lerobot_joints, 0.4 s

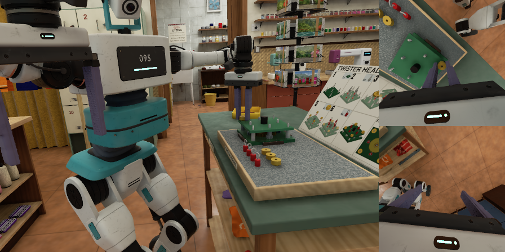R joints -2 109 23 117 -64 98 -147, 330 -386 218, 0 0 -100, 0 -100 0, 128. L joints 86 69 -77 127 -86 98 -34, 353 281 101, 0 0 -100, -100 5 0, 26. Torso joints 275. Base. Camera 707 -564 333, -56 78 -28, 82 57 -6
{"right_j1.pos": -2.5, "right_j2.pos": 108.6, "right_j3.pos": 22.7, "right_j4.pos": 117.0, "right_j5.pos": -64.1, "right_j6.pos": 98.4, "right_j7.pos": -146.8, "right_grip.pos": 100, "left_j1.pos": 86.1, "left_j2.pos": 68.7, "left_j3.pos": -77.2, "left_j4.pos": 127.0, "left_j5.pos": -85.7, "left_j6.pos": 98.4, "left_j7.pos": -34.3, "left_grip.pos": 20, "t1.pos": 274.9, "forward.pos": 0.0, "left.pos": 0.0, "turn_left.pos": 0.0}

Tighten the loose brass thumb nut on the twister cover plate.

{"right_j1.pos": -2.4, "right_j2.pos": 109.2, "right_j3.pos": 23.2, "right_j4.pos": 116.4, "right_j5.pos": -63.4, "right_j6.pos": 98.7, "right_j7.pos": -147.1, "right_grip.pos": 100, "left_j1.pos": 87.6, "left_j2.pos": 68.8, "left_j3.pos": -78.0, "left_j4.pos": 126.9, "left_j5.pos": -84.8, "left_j6.pos": 98.4, "left_j7.pos": -89.9, "left_grip.pos": 1, "t1.pos": 269.5, "forward.pos": 0.0, "left.pos": 0.0, "turn_left.pos": 0.0}
